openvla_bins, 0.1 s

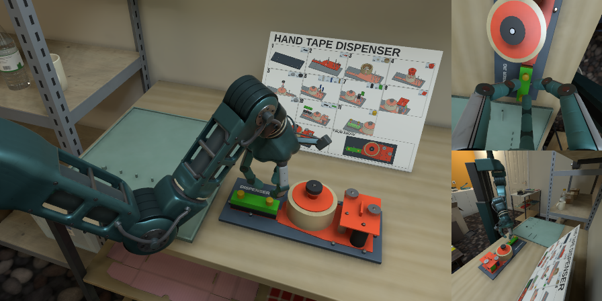R 91 69 722, 3 77 64, -65 50 -58, 25, tips 0 -21 152, 18 10 152, -18 10 152. Base. Camera 614, -1 -78 -63

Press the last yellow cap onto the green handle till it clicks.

122 123 120 131 130 125 85 128 128 128 128 128 128 128 128 128 128 128 128
